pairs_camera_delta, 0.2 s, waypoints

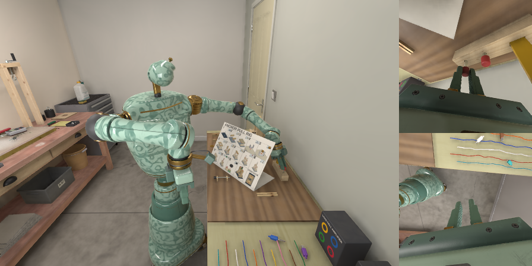R -47 196 571, 5 91 41, 28 39 -88, 17. L 512 205 1126, 34 94 7, 73 -32 61, 16. Base. Camera 765, -5 -91 -41

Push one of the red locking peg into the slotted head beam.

R: position x=+0 y=+0 z=+0 | L: position x=-2 y=-22 z=-10 grip=-16 | base forward=+0 left=+0 turn_left=+0.0
